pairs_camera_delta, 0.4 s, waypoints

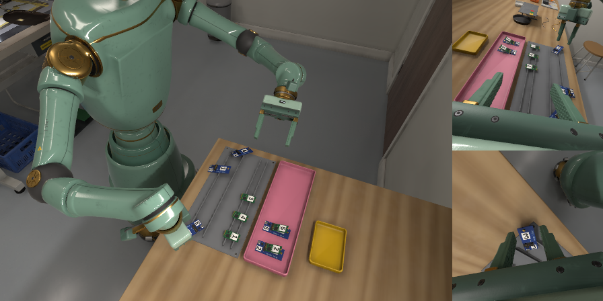R -122 203 740, 2 47 88, -59 -71 39, 41. L 133 -35 857, -31 93 -22, -94 -26 24, 81. Camera 732, 0 -67 -74

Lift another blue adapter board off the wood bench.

R: position x=+0 y=+15 z=+17 rotation rx=-0.6 ry=+0.0 rz=+0.2 | L: position x=+0 y=+0 z=+0
